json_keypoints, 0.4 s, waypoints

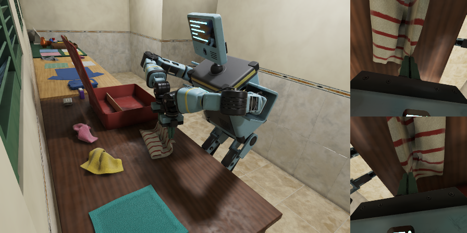R 432 -80 79, -1 0 -100, 98 -19 -1, 2. L 461 80 79, -1 1 -100, -98 20 1, 2. Base. Camera 956 843 654, -50 -74 -45, -85 53 6
{"right": {"points": [433.0, -79.7, 199.0, 421.2, -78.0, 79.0, 443.2, -82.2, 78.9]}, "left": {"points": [462.2, 78.0, 199.0, 449.8, 81.9, 79.1, 471.7, 77.5, 78.8]}, "base": [0.0, 0.0, 0.000]}

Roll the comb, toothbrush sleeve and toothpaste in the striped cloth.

{"right": {"points": [460.3, -84.5, 213.0, 448.3, -82.7, 93.1, 471.1, -87.0, 93.0]}, "left": {"points": [489.8, 72.1, 213.8, 478.2, 75.9, 94.0, 498.9, 71.7, 93.7]}}
